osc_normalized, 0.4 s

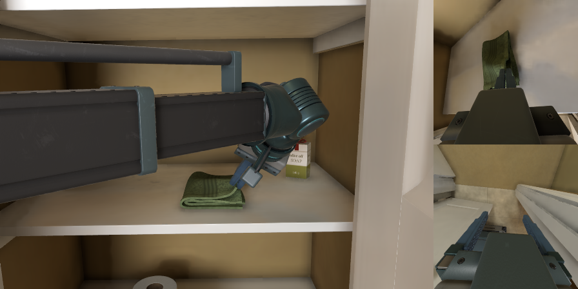R 793 -169 784, 0 0 -100, 0 -100 0, 80. L 472 789 870, -31 70 -64, 87 -7 -49, 2. Camera 432 131 1065, 0 98 -18, 100 0 -1

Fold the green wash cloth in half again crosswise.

[0.000, 0.000, 0.000, 0.000, 0.000, 0.000, -1.00, 0.006, 0.002, -0.047, -0.106, 0.062, 0.049, 1.00]
